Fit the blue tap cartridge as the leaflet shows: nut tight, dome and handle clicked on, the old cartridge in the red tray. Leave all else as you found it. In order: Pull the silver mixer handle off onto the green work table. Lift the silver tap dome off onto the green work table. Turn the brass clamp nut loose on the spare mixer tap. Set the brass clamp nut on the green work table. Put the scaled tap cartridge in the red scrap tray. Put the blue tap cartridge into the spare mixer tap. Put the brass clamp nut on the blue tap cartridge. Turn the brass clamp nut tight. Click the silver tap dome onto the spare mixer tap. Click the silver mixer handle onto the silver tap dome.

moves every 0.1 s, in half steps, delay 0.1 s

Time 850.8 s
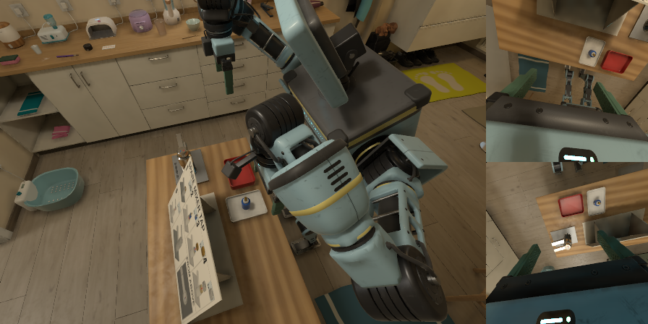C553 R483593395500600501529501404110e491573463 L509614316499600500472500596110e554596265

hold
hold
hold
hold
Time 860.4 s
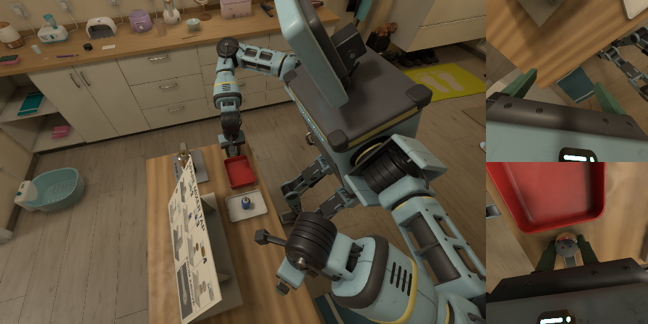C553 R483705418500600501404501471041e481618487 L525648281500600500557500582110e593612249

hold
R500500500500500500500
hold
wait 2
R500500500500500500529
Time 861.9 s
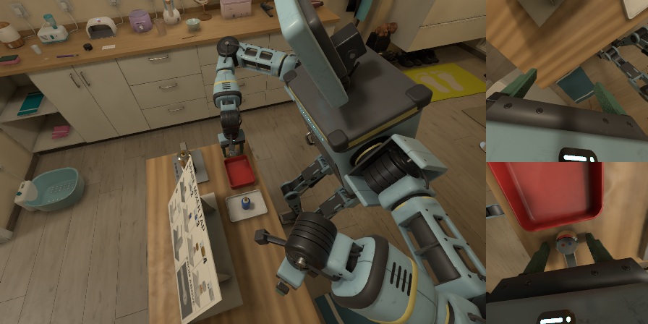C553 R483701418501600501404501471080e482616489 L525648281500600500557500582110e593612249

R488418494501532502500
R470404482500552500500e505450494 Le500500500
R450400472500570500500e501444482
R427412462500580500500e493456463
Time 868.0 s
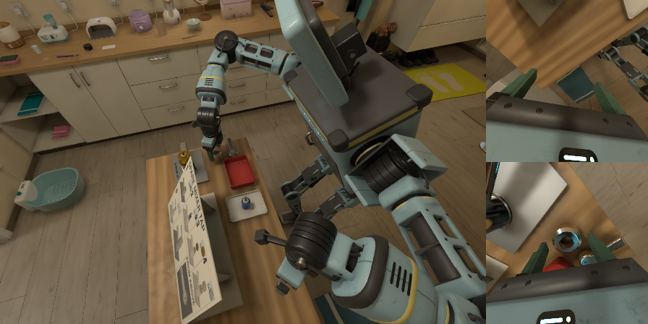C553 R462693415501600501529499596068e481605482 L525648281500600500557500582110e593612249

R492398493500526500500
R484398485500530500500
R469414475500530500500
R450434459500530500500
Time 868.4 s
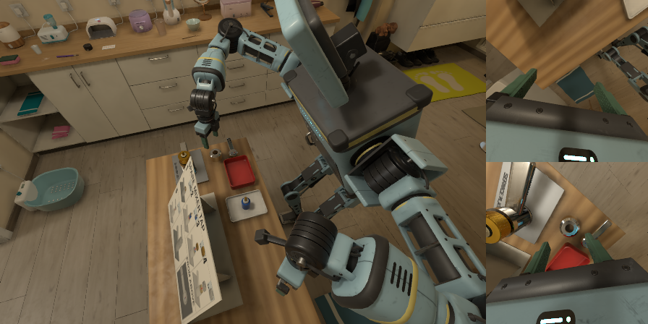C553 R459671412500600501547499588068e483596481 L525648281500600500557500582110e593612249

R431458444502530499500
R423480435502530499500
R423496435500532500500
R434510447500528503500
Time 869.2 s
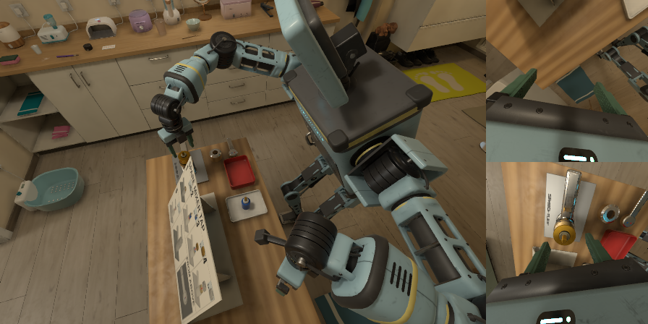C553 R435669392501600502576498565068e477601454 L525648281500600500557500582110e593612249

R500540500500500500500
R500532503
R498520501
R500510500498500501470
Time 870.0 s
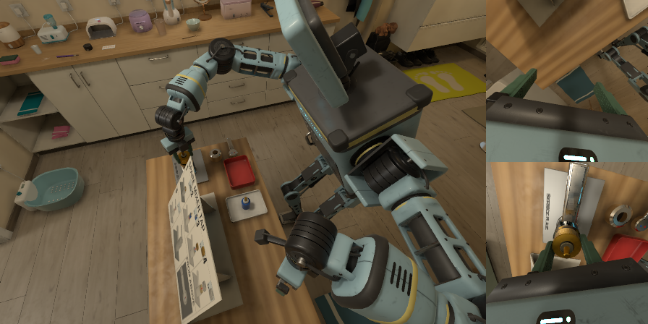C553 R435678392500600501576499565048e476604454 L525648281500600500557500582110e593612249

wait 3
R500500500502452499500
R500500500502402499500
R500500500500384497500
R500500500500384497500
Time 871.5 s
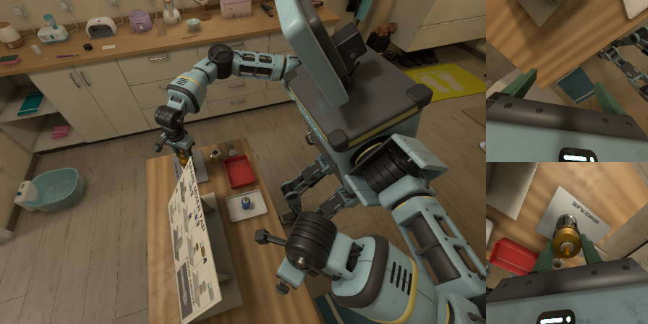C553 R435678393501600501402500519048e475610456 L525647281500600500557500582110e593612249

R502502499500384497500
R503502498499384498500
R503502498500382497500
R503502498500382497500
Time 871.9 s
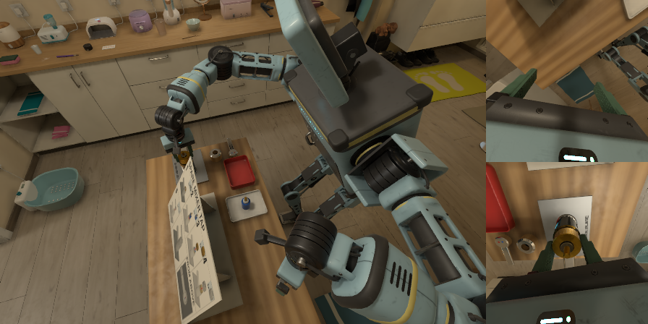C553 R435678392500600501423501436048e474613457 L524648281500600500557500582110e593612249

R503502498500382497500e499506498
R504502499500382497500
R504502499503384498500
R504502499503384498500
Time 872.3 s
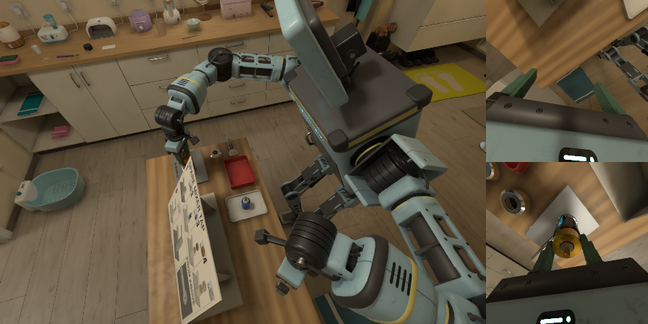C553 R435678392500600501501501400048e474614457 L525648281500600500557500582110e593612249

R504502499500382497500
R503502500502390499500e500502500
R503502500502432499500
R503502500502476499500
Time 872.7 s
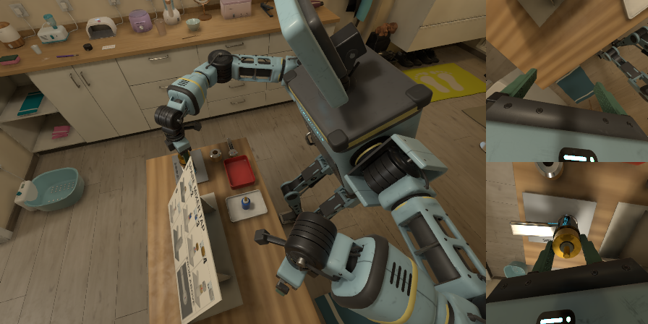C553 R435678392500600501573500432048e474615457 L525648281500600500557500582110e593612249

hold
hold
R503502500502500499514
hold
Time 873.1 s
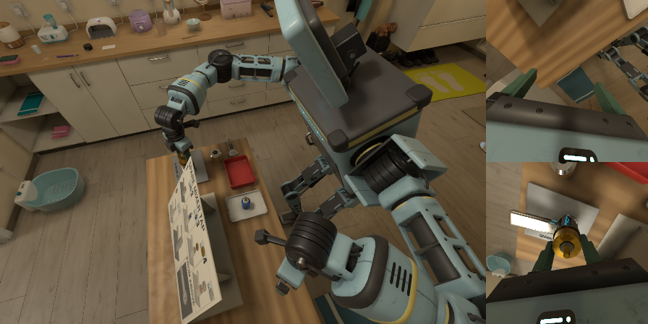C553 R435678392500600501576500435048e474615457 L525648281500600500557500582110e593612249

hold
hold
R500500500500510500500
R500500500500550500500
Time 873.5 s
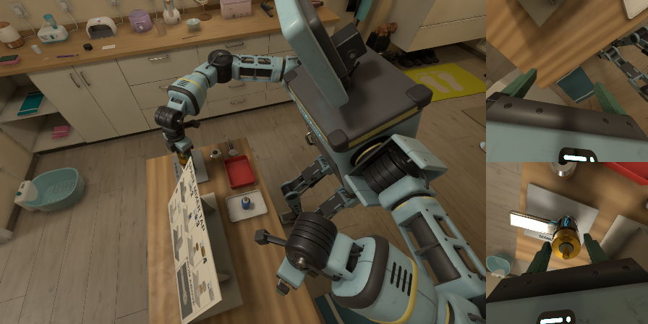C553 R435678392501600502576500435062e474615457 L525648281500600500557500582110e593612249

R500500500500592500500
R500500500500614503500
R500500500500616503500e501490502
R500500503500618500500
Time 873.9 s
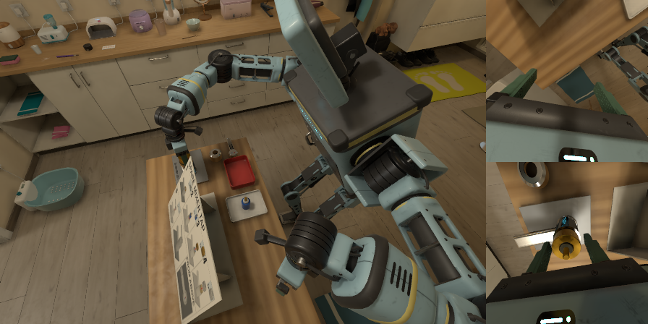C553 R435678392500600501517501401062e474614457 L525648281500600500557500582110e593612249

R500498500500618500500
R500500500500616500500e500492497
R500500500500616503500
R500500500500616503500
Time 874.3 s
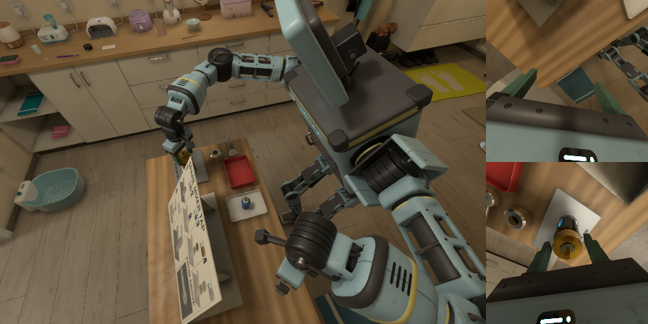C553 R435678392501600502435502424062e474613457 L525648281500600500557500582110e593612249

R500500500500618500500e502486496
R500500500500618500500
R499498498500616503500
R502500499500616503500
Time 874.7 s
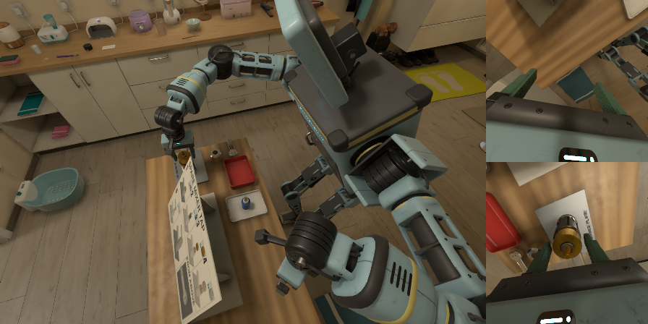C553 R435678392501600502400501503062e475610456 L525648281500600500557500582110e593612249

R500500500500616500500
R500500500500616500500
R500500500498616501500e500488497
R500500500500616503500
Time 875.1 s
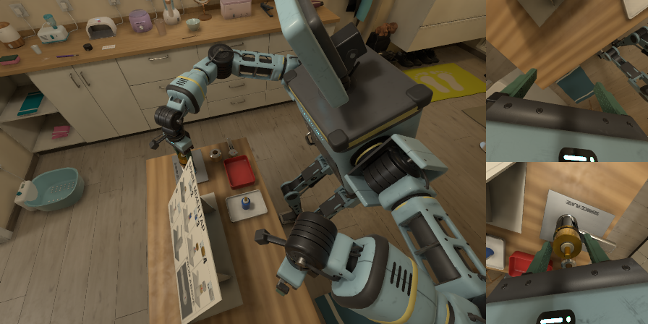C553 R435678392501600502439499579062e475609456 L525648281500600500557500582110e593612249

R500500500501616502500
R500498500500618500500
R500500500498618501500e504484495 Le500498500
R500500500498616501500
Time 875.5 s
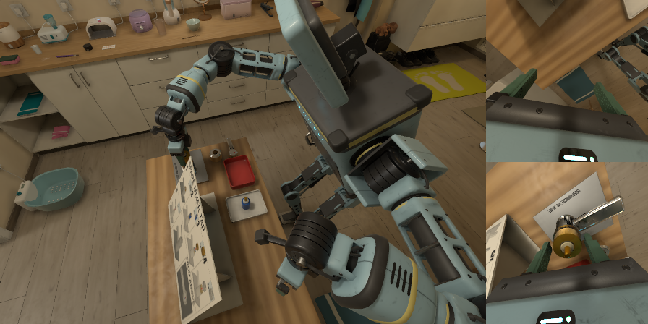C553 R435678392501600501523499597062e476606455 L525648281500600500557500582110e593612249

R500500500500608500475
R500500500502568499500
hold
hold
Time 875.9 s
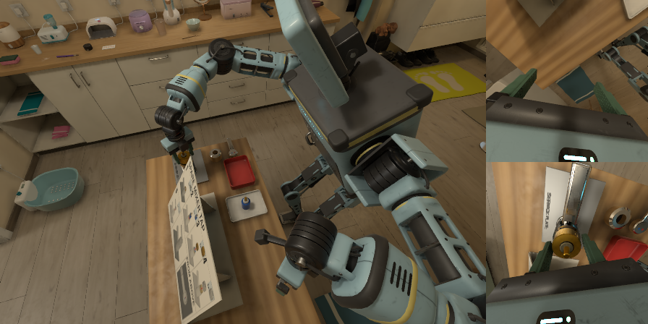C553 R435678392501600502576498565049e476604454 L525648281500600500557500582110e593612249

R500500500500492500500
R500500500500450500500
R500500500500406500500
R500500500500386500500
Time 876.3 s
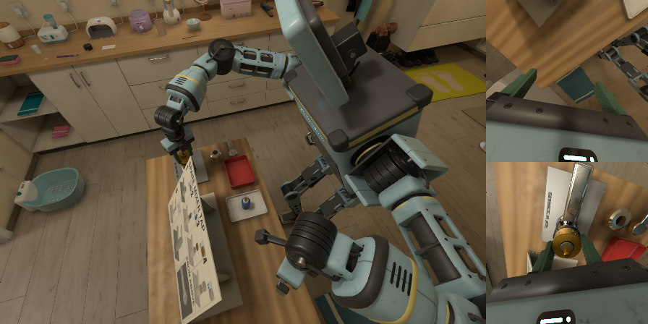C553 R435678392501600502557498582048e476606455 L525648281500600500557500582110e593612249

R500500500500384500500e496508505
R500500500500384497500
R500500500500384497500
R500500500502382499500
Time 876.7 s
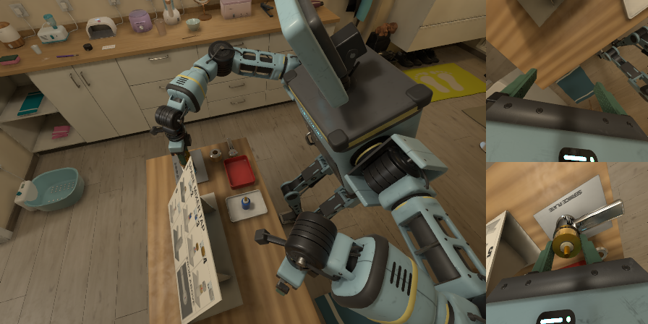C553 R435678392501600501473499596048e475608456 L525648281500600500557500582110e593612249

R499500498500384500500
R499500498500384500500e498504497
R500500497502382499500
R500500497502382499500
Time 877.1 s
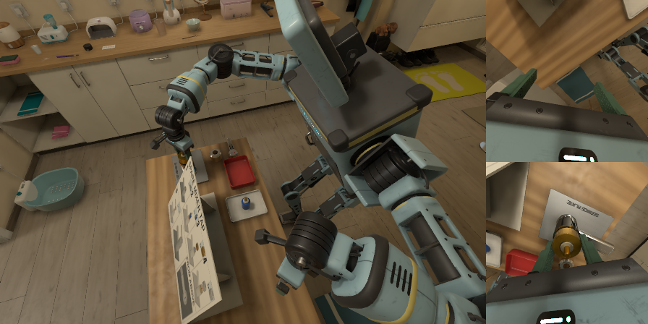C553 R435677393500600501409500540048e475610456 L525647281500600500557500582110e593612249

R500500497500384497500
R500500497499384498500
R503500498499382498500
R503500498500382497500e500502500
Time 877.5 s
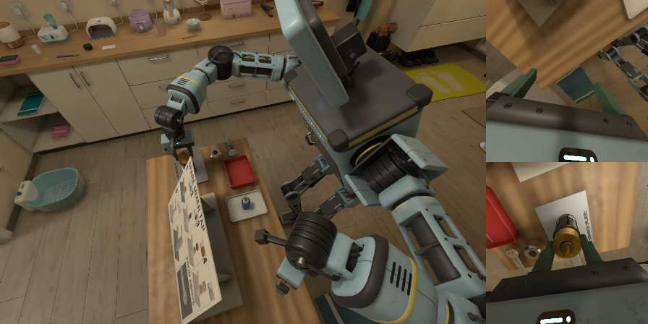C553 R435677393500600502411501455048e474613457 L525648281500600500557500582110e593612249

R503500498500382497500
R503500498500384497500
R504500499502384496500
R504500499502384496500
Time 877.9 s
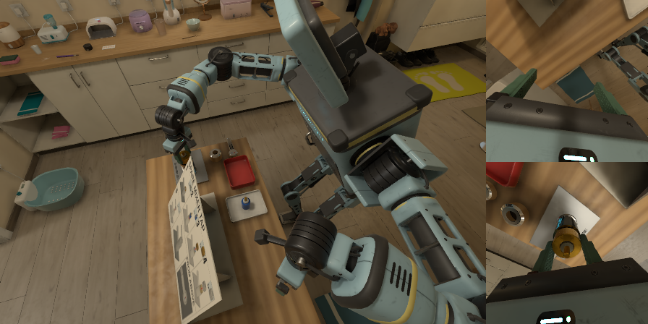C553 R435677392500600501479501402048e474614458 L524648281500600500557500582110e593612249

R504500499503382498500
R504500499503382498500e500504497
R504500499503390498500
R503500500502432499500
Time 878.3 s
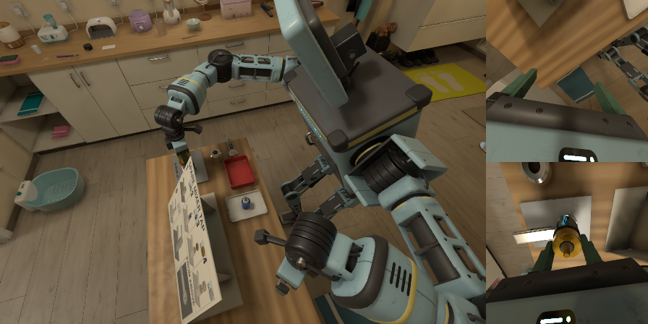C553 R435677392500600501562500421048e474616457 L524648281500600500557500582110e593612249

hold
hold
hold
R504502502502500499514
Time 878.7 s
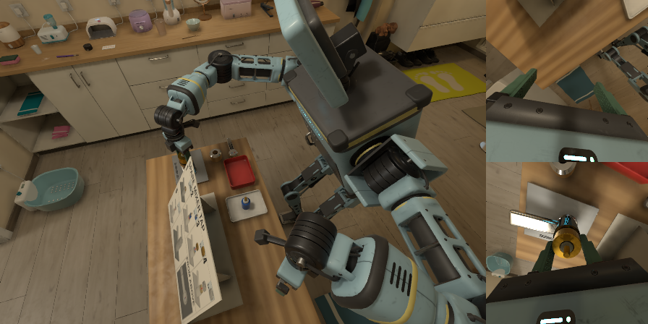C553 R435677392501600501576500435048e474616457 L524648281500600500557500582110e593612249

hold
hold
hold
R499500498501528502500
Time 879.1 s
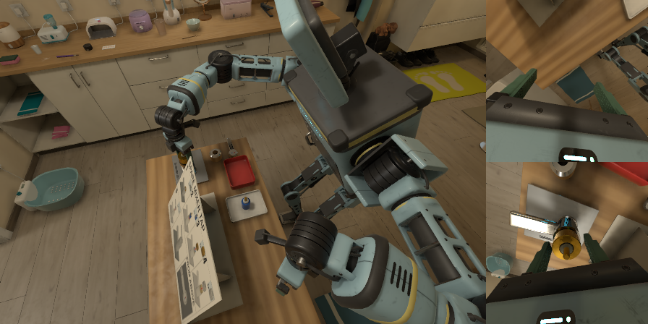C553 R435678392501600501576500435062e474616457 L525648281500600500557500582110e593612249

R499498498501574502500
R500498500498606501500e501488502
R500500500498614501500
R501500502500616500500
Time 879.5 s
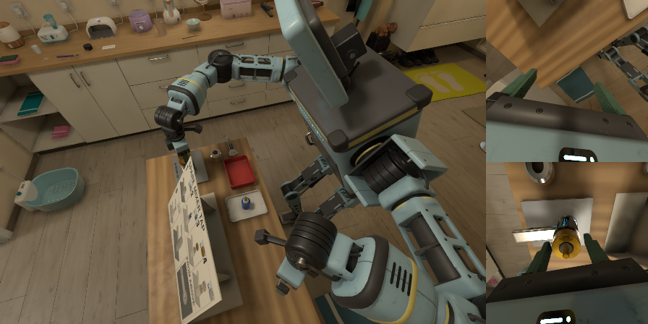C553 R435677392500600501528501404062e474614457 L525648281500600500557500582110e593612249

R500500500500616500500
R498500501501618502500
R500500500501618502500e501488494
R500500500498616501500
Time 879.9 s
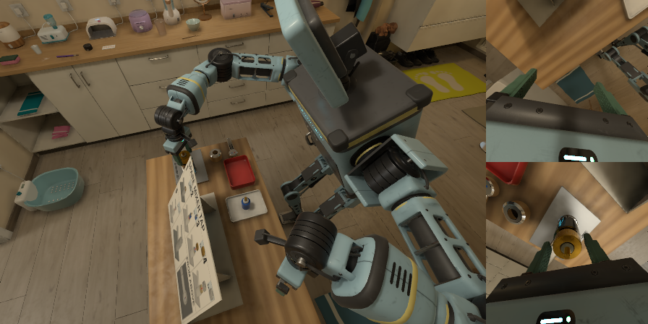C553 R435677392501600502443502418062e474613457 L525648281500600500557500582110e593612249

R500500500498616501500
R501502502500616500500
R499500498501618502500e502488496
R499500498501618502500
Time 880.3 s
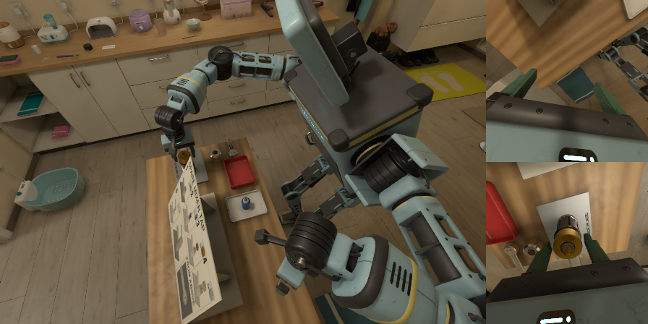C553 R435677392501600501400501491062e475611456 L525648281500600500557500582110e593612249

R502498499500616503500
R500498500500616503500
R498500501500616500500e502488496
R500500500500616500500
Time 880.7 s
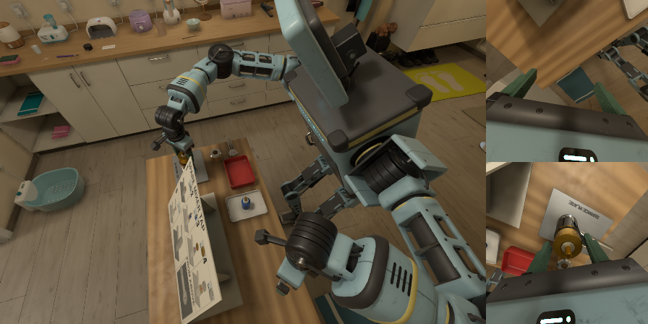C553 R435677392501600502431499572062e475609456 L525648281500600500557500582110e593612249

R502500499500616503500
R500500500500616503500
R498500501500618500500e502486496
R500500500500618500500
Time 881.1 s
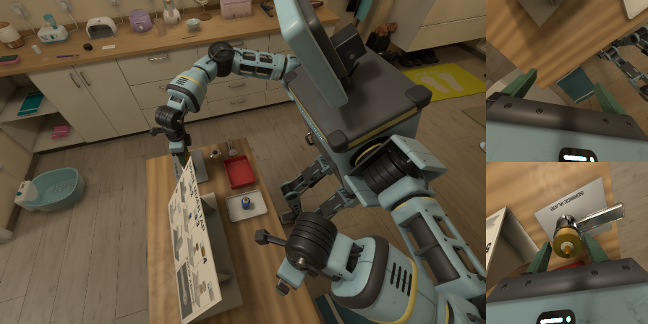C553 R435678392500600502512498599062e475607455 L525648281500600500557500582110e593612249

R500500500498616501500
R502502499500590500475
R500498500500544500500
hold
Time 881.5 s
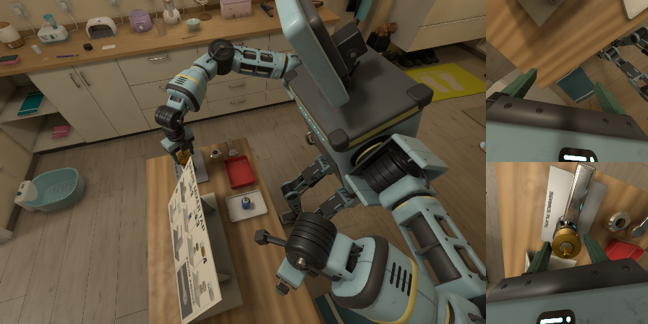C553 R435677392501600501575498566053e476605454 L525648281500600500557500582110e593612249

hold
hold
hold
R500500500500472500500
R500500500500426500500e501500502
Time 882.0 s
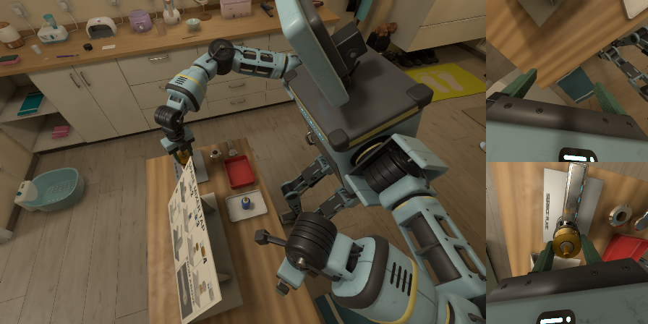C553 R435677392501600501574498567048e476605454 L525648281500600500557500582110e593612249

R500500500500394500500
R500500500502386499500
R500500500502384499500
R500500500502382499500
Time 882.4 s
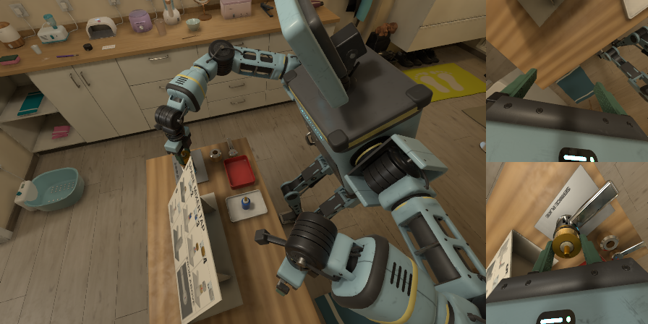C553 R435677392500600501506499600048e475607455 L525648281500600500557500582110e593612249

R500500500502382499500
R500500500502384499500
R499500498502384499500e499508498
R500500497502384499500
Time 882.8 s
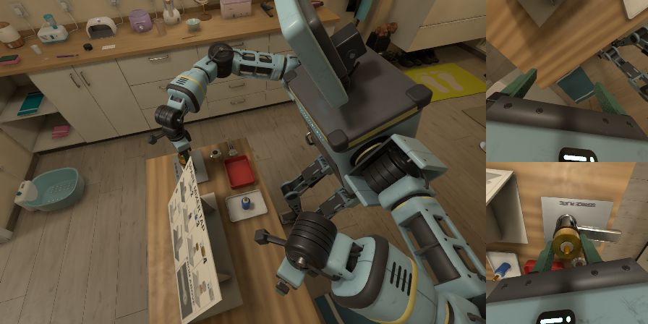C553 R435677393501600501427500568048e475610456 L525648281500600500557500582110e593612249

R500500497500382500500
R500500497499382498500
R500500497500382497500e501506502
R502500496500384497500
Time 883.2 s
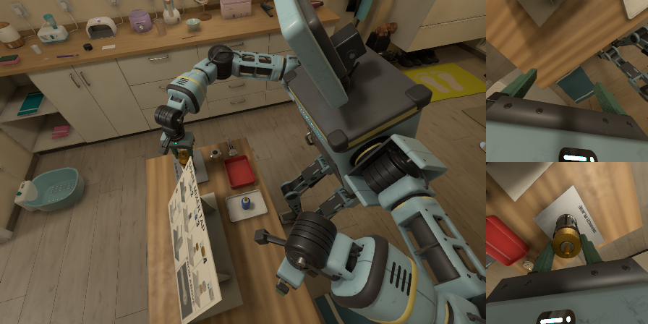C553 R435677393500600502401500486048e475612457 L525648281500600500557500582110e593612249

R503500498500384497500
R503500498500382497500
R503500498500382497500
R503500498502382496500e500504497
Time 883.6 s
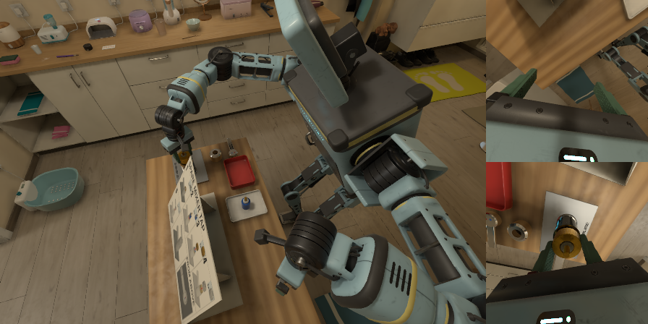C553 R435677392499600501448501414048e474614458 L524648281500600500557500582110e593612249

R504500499502384496500
R504500499503384498500
R504500499503382498500
R504500499503382498500
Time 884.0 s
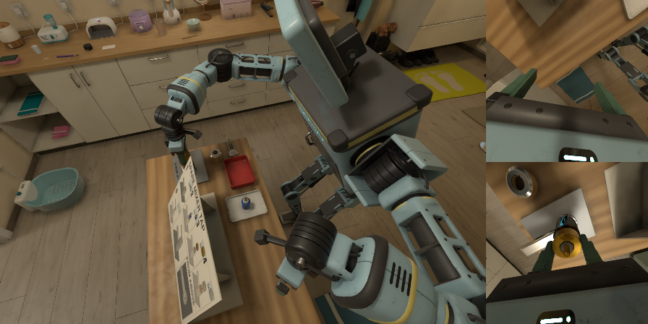C553 R435677392500600501533501406048e474615458 L524648281500600500557500582110e593612249

R504500499502410499500e499496496
R503500500502456499500
hold
hold
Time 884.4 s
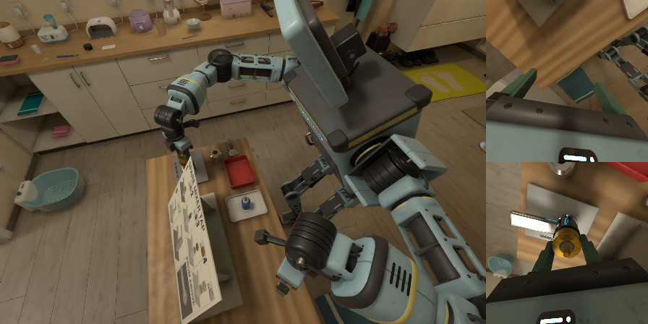C553 R435677392501600501576500435048e474615457 L525648281500600500557500582110e593612249

hold
R504500502502502499514 L500500500
hold
hold
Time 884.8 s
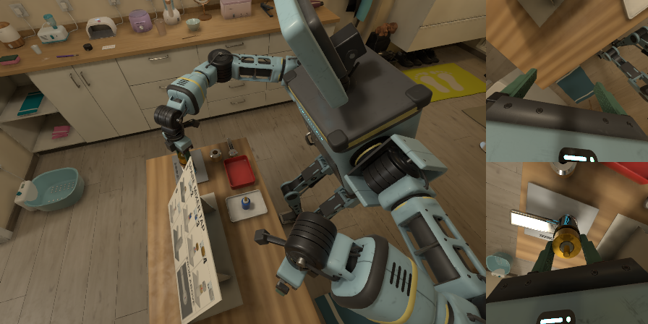C553 R435677392501600501576500435062e474615457 L524648281500600500557500582110e593612249

R500502500500500500500
R500502500500526500500
R500500500501574502500
R500498500501606502500
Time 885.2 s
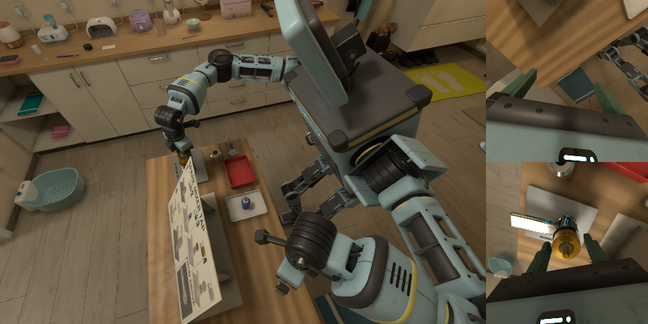C553 R435677392501600501565500424062e474615457 L524648281500600500557500582110e593612249

R500500500498614501500
R498500501498616501500
R500500500500618500500
R500500500500618500500e501486494
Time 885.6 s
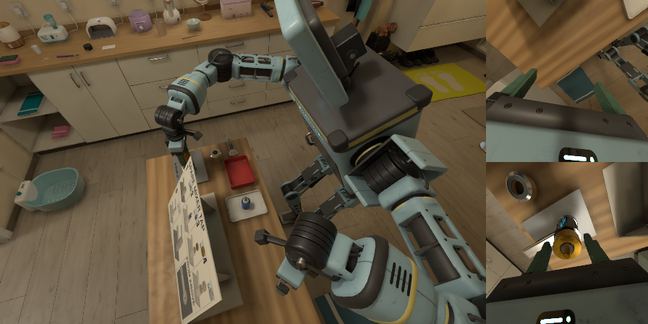C553 R435677392501600501484501401062e474614457 L524648281500600500557500582110e593612249

R500500500501616502500
R499498498500616503500
R502502499498616501500
R500500500500616500500
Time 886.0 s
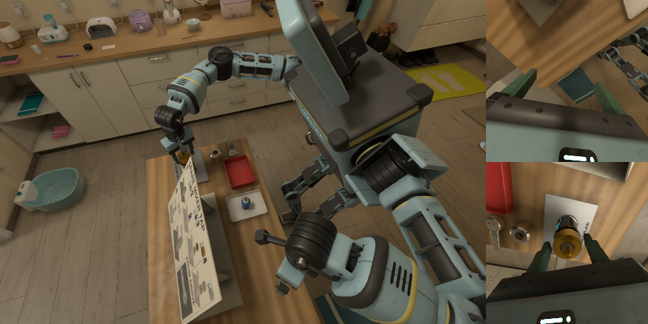C553 R435677392500600501414501450062e475612457 L524648281500600500557500582110e593612249

R500500500500616500500
R500500500501618502500e501486494
R500500500500618503500
R500498500500616503500
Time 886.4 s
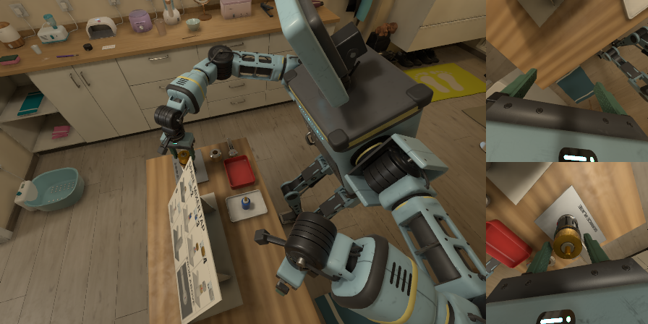C553 R435677392501600502406500535062e475610456 L525648281500600500557500582110e593612249

R498496501498616501500
R500502500500618500500
R500502500500618500500e501484492
R502500499500616500500
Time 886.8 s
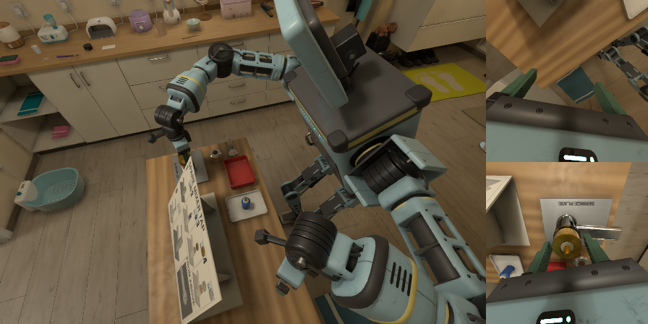C553 R435677392501600502468499595062e475608455 L524648281500600500557500582110e593612249

R500498500500616503500
R500502500501616502500
R500500500500618500500
R500498500500590500475
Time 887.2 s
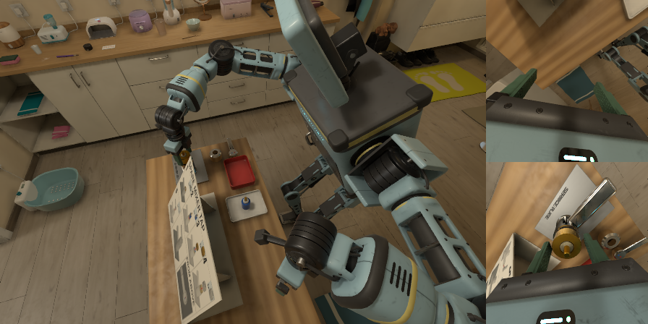C553 R435677392501600502553498585062e476605454 L524648281500600500557500582110e593612249

R500498500500542500500
hold
hold
R500500500500500500500
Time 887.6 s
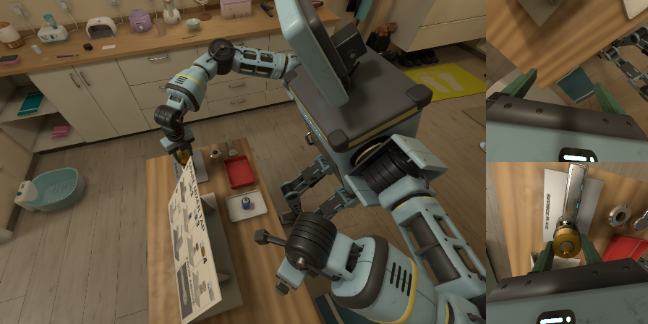C553 R435677392501600501576498565049e476605454 L524648281500600500557500582110e593612249

hold
R500500500500474500500
R500500500500426500500e501502504
R500500500500394500500
R500500500500384500500
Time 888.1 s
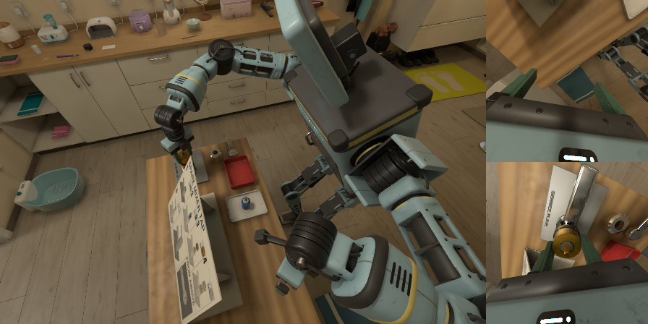C553 R435677392501600501548498588048e476606455 L524648281500600500557500582110e593612249

R500500500502384499500
R500500500500384497500
R500500500502382499500
R500500500502382499500e499504498
